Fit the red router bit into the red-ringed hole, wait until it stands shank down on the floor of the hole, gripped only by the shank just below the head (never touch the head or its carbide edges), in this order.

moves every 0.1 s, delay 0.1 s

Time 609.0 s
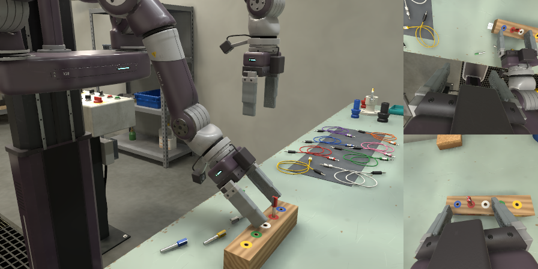C517 R533581389566568468456500410094e464480414 L534541433500600500441500420094e495437466

R488487506
R483479509e491479506
R479473510e489472507 Le501502499
R479469510e491467506 Le501502500
R483469509
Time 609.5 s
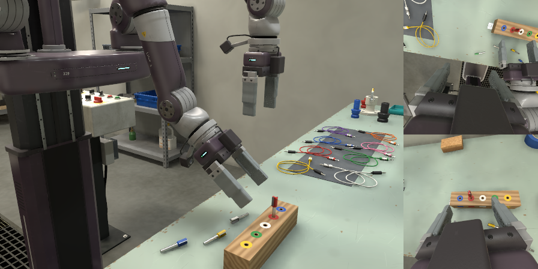C517 R525572393566567468456500410094e461470417 L534541433500600500441500420094e495437466

R488473506
R492480504
R495489502
hold
hold
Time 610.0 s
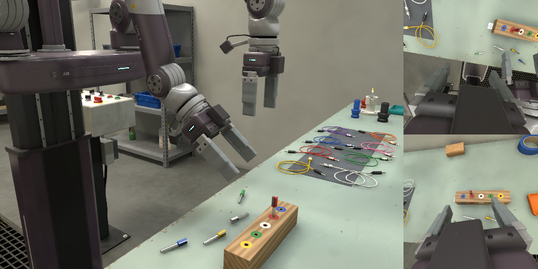C517 R520561395566568468456500410094e457458419 L534541433500600500441500420094e495437466

hold
hold
hold
hold
hold
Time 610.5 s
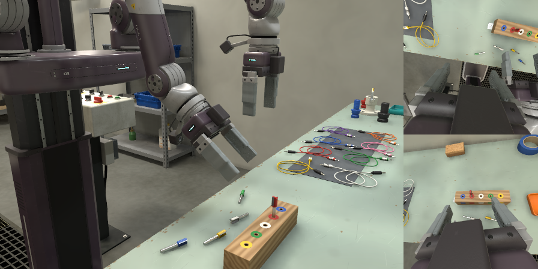C517 R521561395566568468456500410094e457458419 L534541433500600500441500420094e495437466

hold
hold
hold
hold
hold
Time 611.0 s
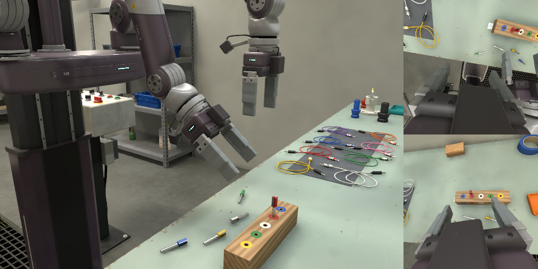C517 R521561395566568468456500410094e457458419 L534541433500600500441500420094e495437466

hold
hold
hold
hold
hold
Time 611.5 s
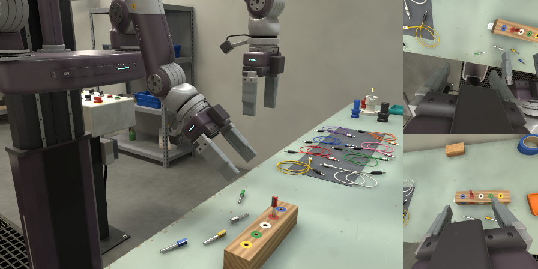C517 R521561395566568468456500410094e457458419 L534541433500600500441500420094e495437466

done
